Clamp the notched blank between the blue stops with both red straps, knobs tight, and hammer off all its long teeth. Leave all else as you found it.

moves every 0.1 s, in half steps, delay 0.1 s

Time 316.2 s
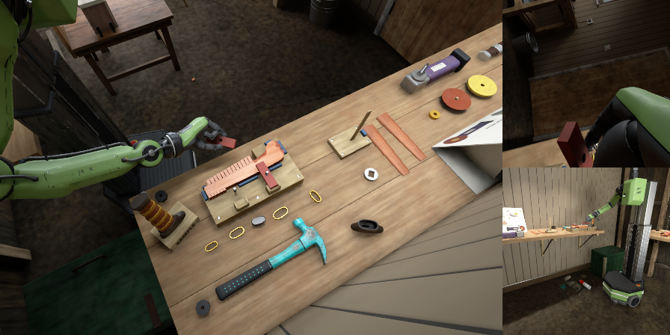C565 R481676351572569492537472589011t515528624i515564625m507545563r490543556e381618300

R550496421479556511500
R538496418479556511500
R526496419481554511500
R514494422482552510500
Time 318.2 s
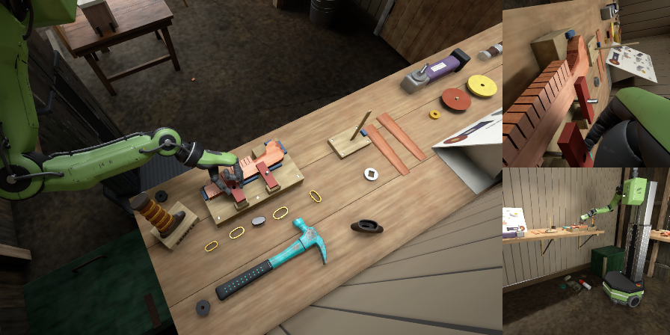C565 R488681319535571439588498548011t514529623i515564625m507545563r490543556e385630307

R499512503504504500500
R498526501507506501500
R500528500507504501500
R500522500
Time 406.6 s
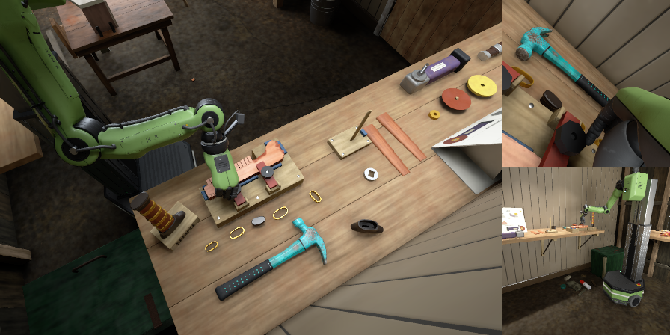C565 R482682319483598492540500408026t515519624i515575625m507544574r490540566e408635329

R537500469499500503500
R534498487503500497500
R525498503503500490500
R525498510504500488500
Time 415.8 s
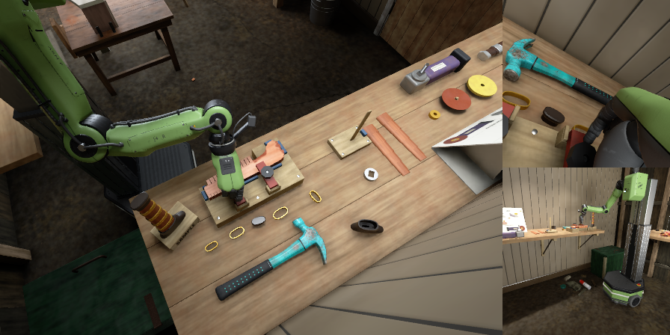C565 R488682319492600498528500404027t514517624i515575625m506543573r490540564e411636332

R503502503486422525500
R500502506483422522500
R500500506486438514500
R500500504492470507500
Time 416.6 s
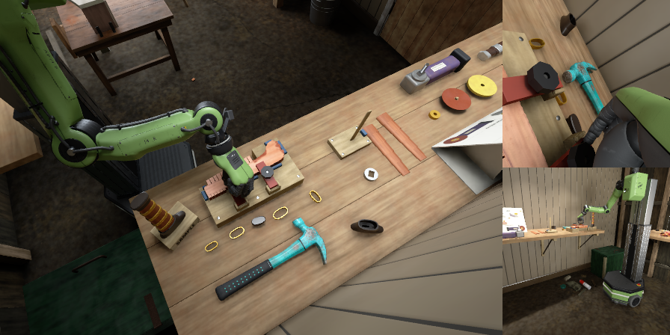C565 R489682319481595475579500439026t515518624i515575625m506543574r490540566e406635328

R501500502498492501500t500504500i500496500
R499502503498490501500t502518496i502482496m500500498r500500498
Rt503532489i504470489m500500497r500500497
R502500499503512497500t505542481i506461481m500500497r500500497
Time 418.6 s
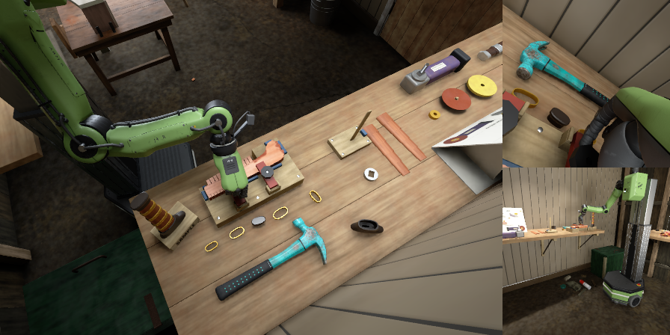C565 R489682319492600497533500406017t500523623i520567625m506545563r490542556e411635331

R494500500t500497499i499503500
Rt504491500i499507500m500499503r500500502
Rt509493501i498510500m500499506r500499505
Rt511496502i497508501m500500506r500498506
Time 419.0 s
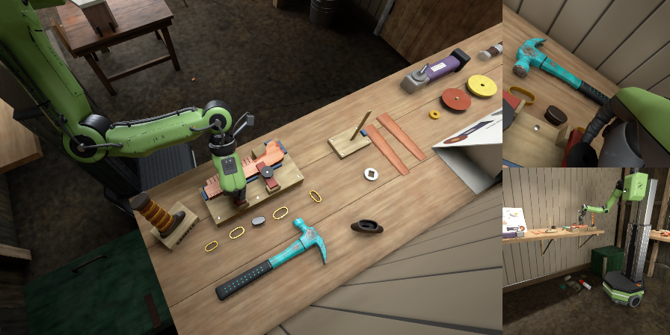C565 R488682319491600497531500405028t504517623i518576625m506544566r490541559e411635331

R501488502t509500502i497502501m500500506r500499506
R501468502496500501500i498497500m500500505r500500504
R503444501496500500500t503501500r500500503
R505422502493502498500t502501500m500500502
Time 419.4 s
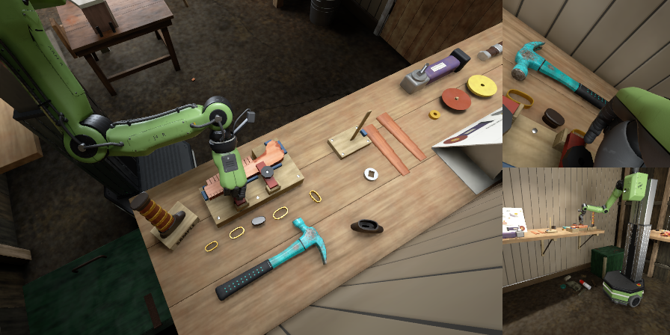C565 R489676319491599495531498405028t513516625i515576625m506544573r490540565e412634330

R519410516495500487500
R540408536501494470500
R552410551504492455500
R554408556509490451500
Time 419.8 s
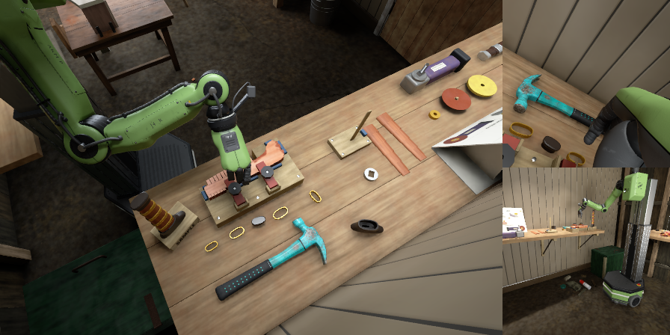C565 R497657326510599495533492406028t515517624i515576625m506544574r490540566e415631328

R549406560511490451500
R541404561514490452500
R533402562514488452500
R526402563514488454500
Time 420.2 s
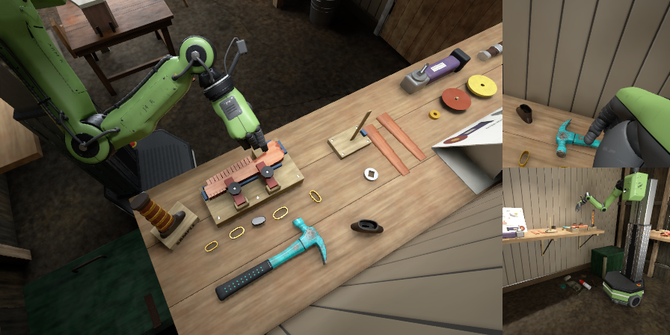C565 R507637339544590505537487408028t515517624i515576625m506544574r490540566e417630328

R517414556513488461500
R508432544512490470500
R503456529507494480500
hold
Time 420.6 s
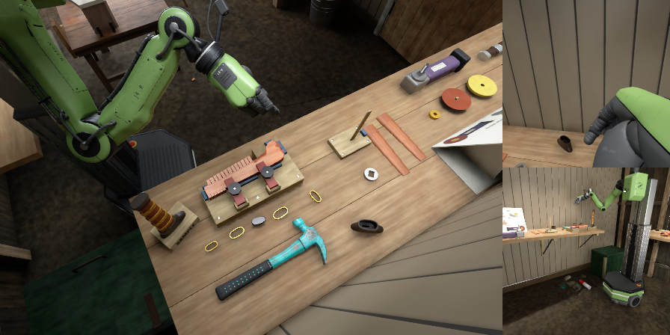C565 R510622348562577515539486409028t515517624i515576625m506544574r490540566e418629328

R501496504
hold
hold
hold
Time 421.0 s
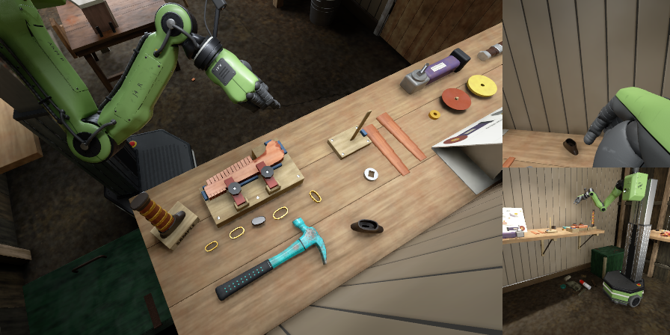C565 R510621349563576516540486409028t515517624i515576625m506544574r490540566e419629328

hold
R500502500
hold
hold
R501500502500500500500
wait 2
Rt500497500i500505501m500500504r500500501
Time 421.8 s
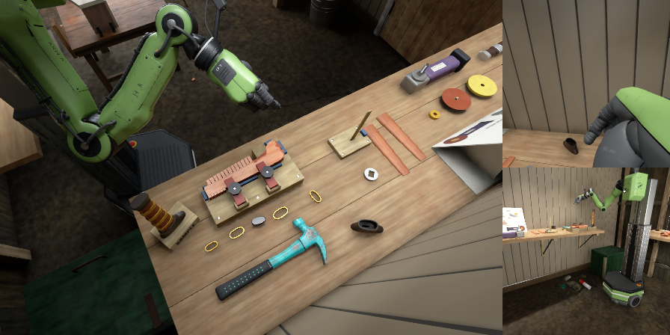C565 R510621349563576516540486409028t515517624i515576625m506544574r490540566e419629328

Rt500488502i502514502m499501521r500498513
Rt500478500i504523500m498522541r498512541
Rt501476498i505522498m498555544r497544553
Rt501483497i504515497m499553527r497561539
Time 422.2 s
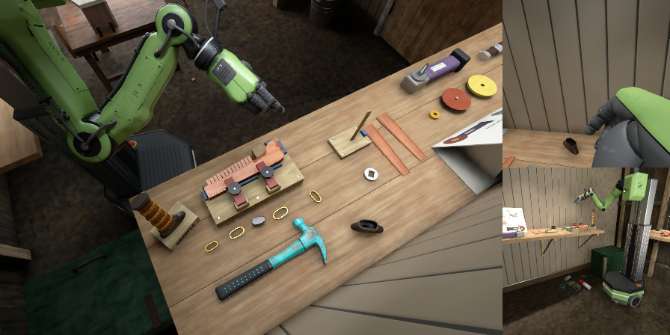C565 R510621349563576516540486409059t514501626i518595626m505554609r489543597e419629328

Rm500538507r500548513
Rm500517499r500527499
Rm500508500r500512498
Rm500503500
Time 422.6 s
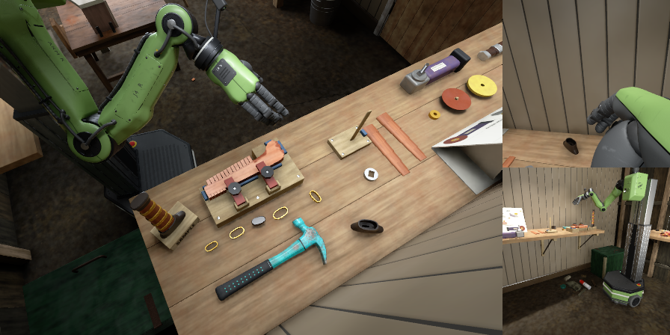C565 R510621349563576516540486409096t515488623i521606624m504606625r487605622e419629328

B500500503
B500500515
B500500534
B500500552
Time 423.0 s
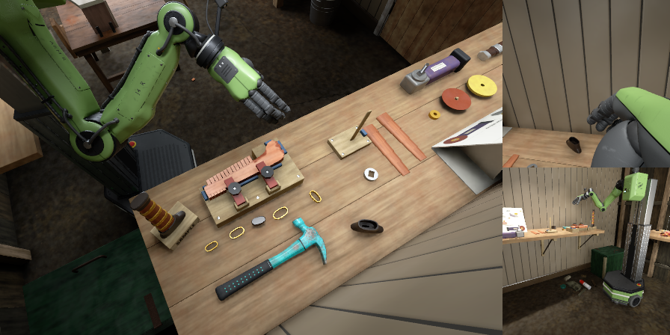C565 R512621355562576519544486411096t515488623i521606624m504606625r487606622e422629331

R502500506500500500500 B500500560
B500500559
B500500550
B500500534
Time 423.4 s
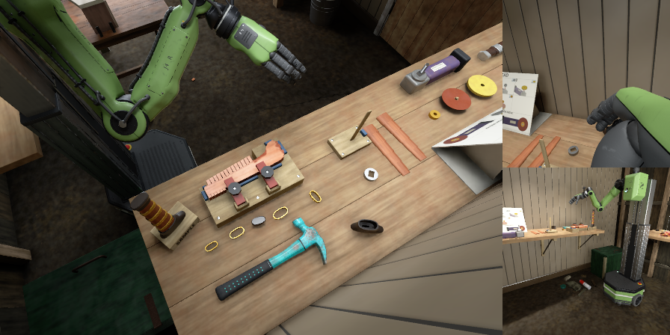C565 R520621383558576529558486420096t515488623i521606624m504606625r487606622e435629343

B501500514
R499500496 B507500501
R499500496 B518500498
B532500499
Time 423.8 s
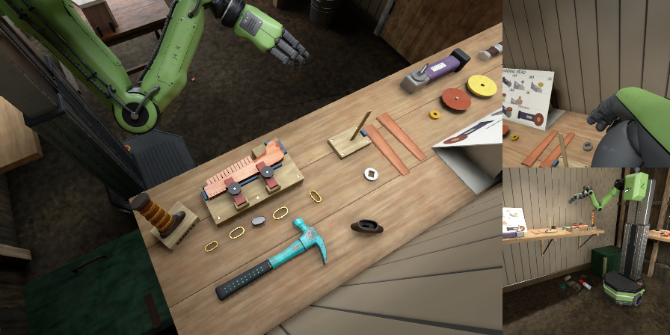C565 R523621387558576530560486421096t515488623i521606624m504606625r487606622e439629347

B544500500
B553500500
B560500500
B564500500
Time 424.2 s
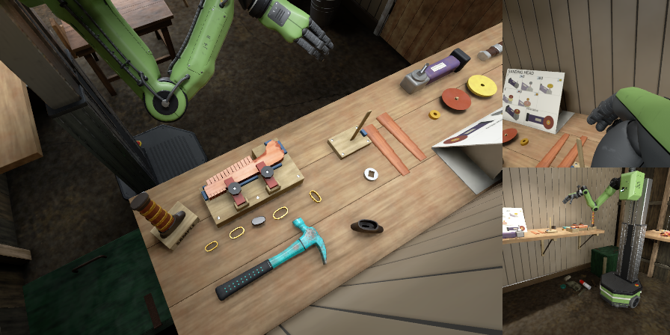C565 R542621398557576530560486421096t515488623i521606624m504606625r487606622e458629356

B567500500
B566500500
B563500500
B558500500
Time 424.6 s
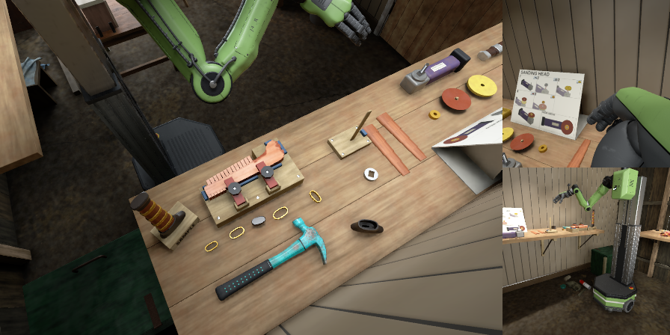C565 R567622411557576530560486421096t515488623i521606624m504606625r487606622e482629369

B550500500
B540500500
B528500500
B515500500
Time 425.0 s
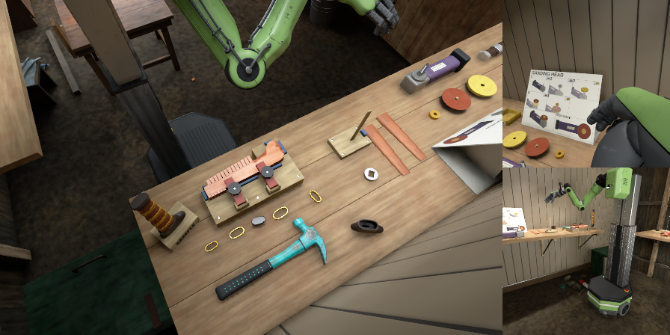C565 R582622420557576530560486421096t515488623i521606624m504606625r487606622e498629378

B504500498
B499500490
B499500478
B500500466
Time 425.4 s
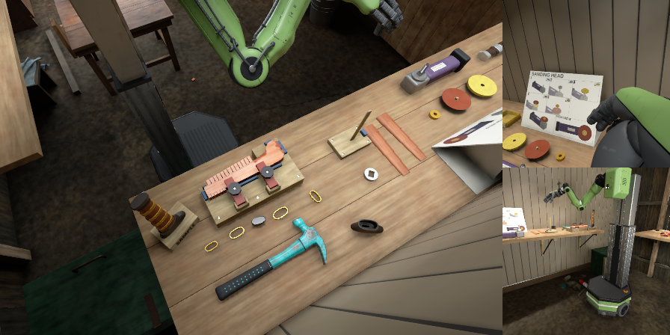C565 R581621415558576528557486419096t515488623i521606624m504606625r487606622e496629376

R502502500 B500500455
B500500445
R497500497500500500500 B500500437
B500500431
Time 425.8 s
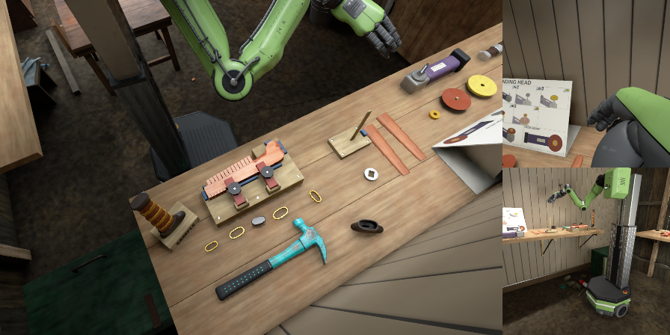C565 R575621390562576519545486412096t515488623i521606624m504606625r487606622e485629365

B500500425
B500500421
B500500419
B500500418
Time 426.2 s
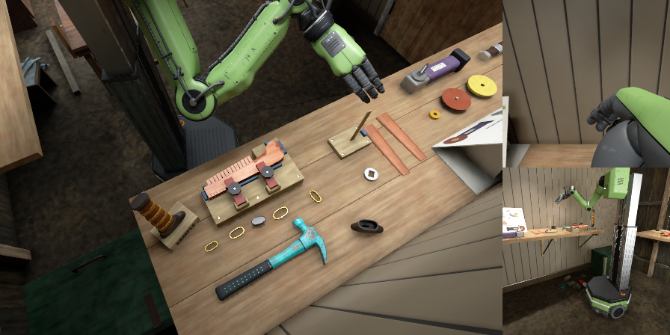C565 R558622356564576504524486404096t515488623i521606624m504606625r487606622e464629351

R497498499 B500500419
B500500422
B500500428
B500500435
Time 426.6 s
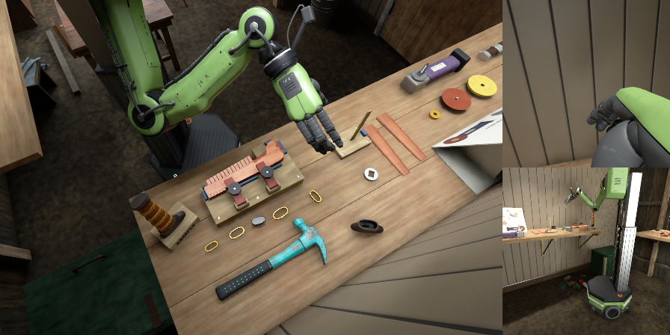C565 R534621326564576490501486401096t515488623i521606624m504606625r487606622e441629343

B500500442
B500500451
R502498501 B500500461
B500500472
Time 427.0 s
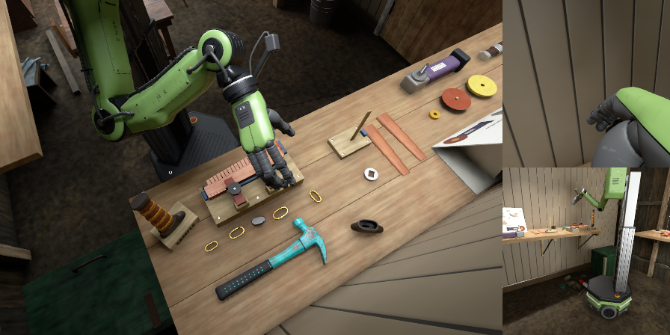C565 R515621310562576480487486402096t515488623i521606624m504606625r487606622e426629340

B500500484
R503500502
hold
hold
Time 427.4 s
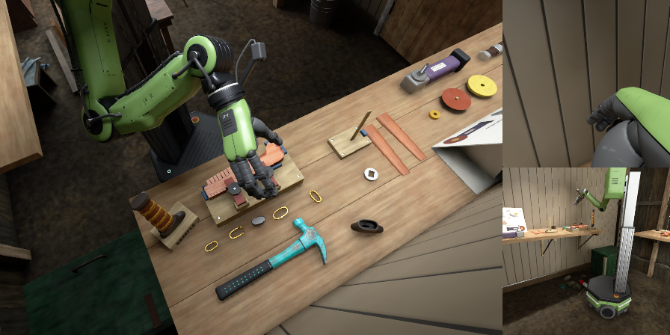C565 R511621308561576479484486402096t515488623i521606624m504606625r487606622e423629340

hold
hold
hold
hold
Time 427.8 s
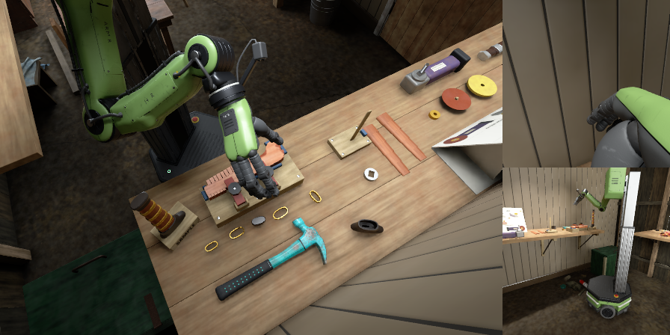C565 R511621308561576479484486402096t515488623i521606624m504606625r487606622e423629340

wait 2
R500504500
R500512500e500512500
R500524500e502526501
R502536501e503540500
R502546501e499546502
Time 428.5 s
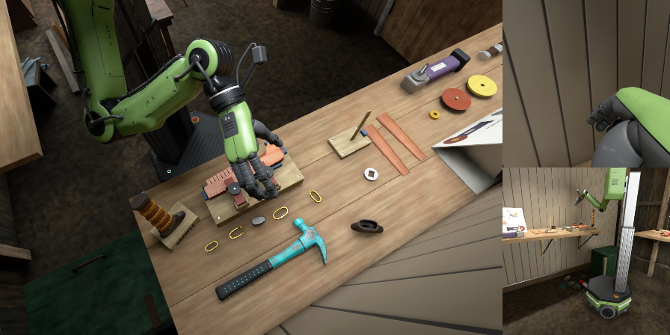C565 R511624308561576479484486402096t515488623i521606624m504606625r487606622e423631340

R502556501e496548502
R500558500e493548503
R499550502e497548500
R500548503e500546500
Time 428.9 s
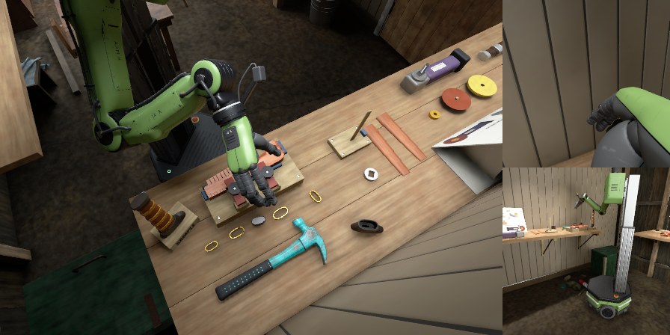C565 R511636308561576479484486402096t515488623i521606624m504606625r487606622e422644340

R502546501e502546501
R502548501e500546500
R502546501e500546500
R502546501e500546500
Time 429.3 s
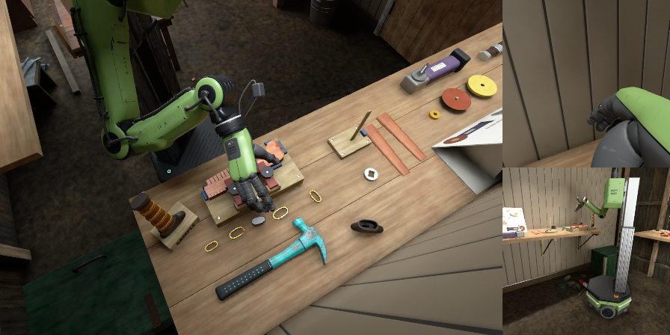C565 R511646308561576480484486402096t515488623i521606624m504606625r487606622e422654340

R500546500e500546500
R500546500e500546500
R500548503e500546500
R500546503e500546500
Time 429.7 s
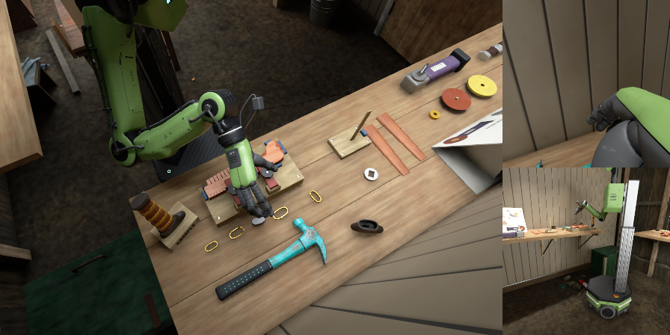C565 R511655308561576479484486402096t515488623i521606624m504606625r487606622e422661340

R502540501e503544500
R500528500e507536497
R500514500e506522499
hold
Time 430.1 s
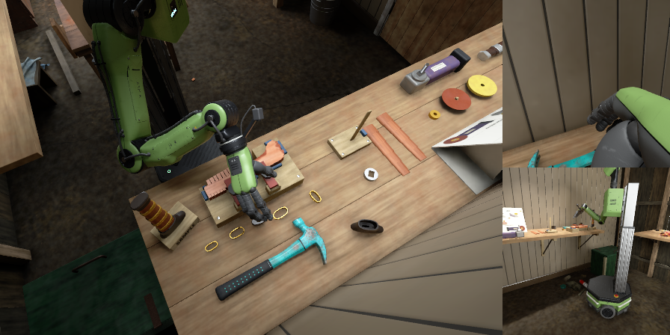C565 R511664308561576479484486402096t515488623i521606624m504606625r487606622e423672340

hold
hold
R500502500
hold
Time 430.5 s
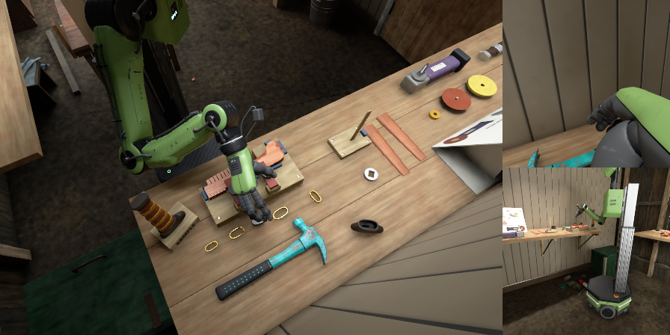C565 R511664308561576479484486402096t515488623i521606624m504606625r487606622e424672340

hold
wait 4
R512508479500498510500t500509501i500492501m500496500r500496500
R525516452499496522500t500516501i500483501m500488500r500488500
R542526425499492536500t500515501i500485501m500488500
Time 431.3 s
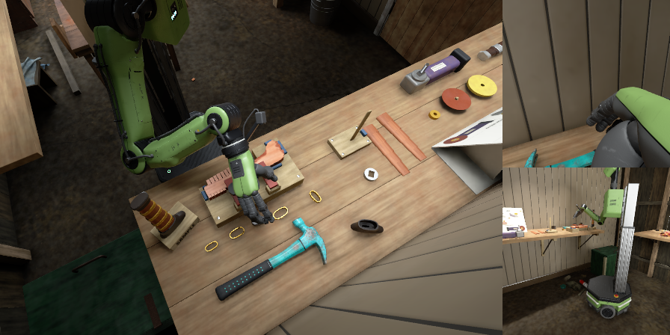C565 R513665305558579479485485402093t515493624i521600625m504604625r487604622e425672340

R550534410502486546500t499512500i500487500m500488500r500489500
R555536414507478552500t499506500i500494500m500488500r500489500
R553536427510472551500t500506500i500495500m500489500r500489500
R552534446512466548500t500505500i500496500m500495500r500496500
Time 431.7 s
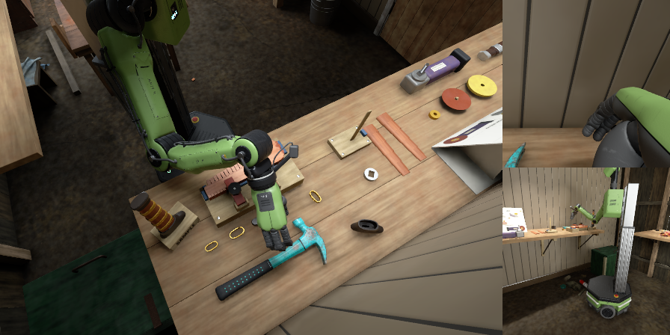C565 R524674287527596489506487401061t515509624i521584625m504585625r487586622e448666341

R549532464513462544500t500501500i500499500m500501500r500496500
R547526482513458539500t501511499i500493500m500497500
R542520496514458535500t500501500i500499500m500497500
R534512505510464527500t500510499i500493499m500495499
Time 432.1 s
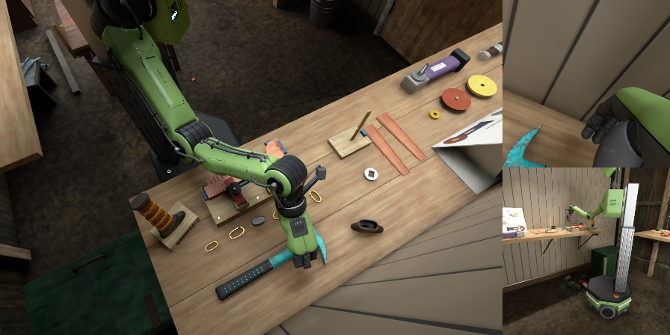C565 R532680282498600503535504406049t515516624i521579625m504582625r487582622e466654343

R524508508507472517500t500496500i500502500m500499500
R513504507503484510500t500496500m500501500
hold
hold
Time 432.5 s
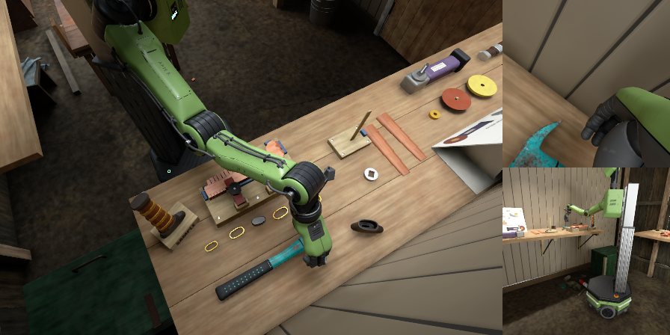C565 R535681283489599506547511412053t515513624i521581625m504581625r487582622e471649343

hold
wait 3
R498500499
hold
hold
